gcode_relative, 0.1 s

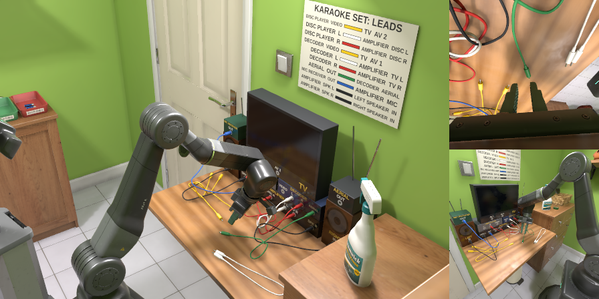R 526 -99 878, -8 43 -90, -99 -17 0, 21. Base. Camera -393 -850 1822, 66 57 -49, 65 -76 -1

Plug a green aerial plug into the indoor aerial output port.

G91 G1 X-2.0 Y2.1 Z-2.3 A0.0 B0.0 C1.7 S20.6
